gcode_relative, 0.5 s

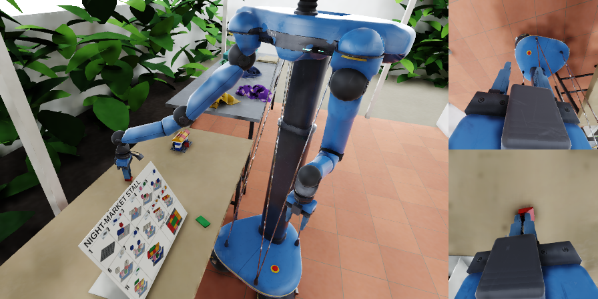R 473 -592 31, 0 0 -100, -75 -66 0, 9. L 260 230 146, 0 0 -100, 0 -100 0, 50. Base. Camera 967 424 898, -65 -52 -55, -65 76 5

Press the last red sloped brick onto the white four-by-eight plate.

T1 G91 G1 X-65.4 Y-10.0 Z43.1 A-0.2 B-0.1 C11.6 S0.0
